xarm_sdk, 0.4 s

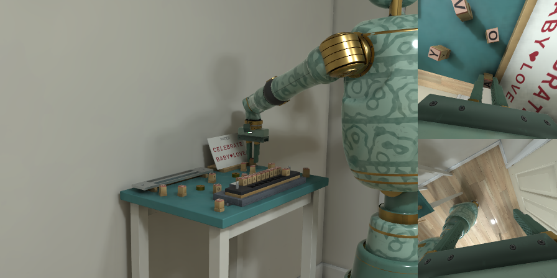R 339 -458 342, 0 0 -100, 0 -100 0, 110. L 594 53 29, 0 0 -100, 96 29 0, 17. Base. Camera -804 1380 438, 77 -61 -17, -62 -78 1
right.set_servo_cartesian([339.0, -457.6, 342.2, 179.9, 0.0, 0.2])
right.set_gripper_position(850)
left.set_servo_cartesian([593.7, 52.8, 28.6, 179.8, 0.1, 106.7])
left.set_gripper_position(131)
base.move(0.0, 0.0, 0.0)

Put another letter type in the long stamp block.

right.set_servo_cartesian([338.8, -457.4, 342.3, 179.9, -0.1, 0.2])
left.set_servo_cartesian([593.4, 53.0, 44.2, 179.9, 0.1, 106.4])
left.set_gripper_position(0)
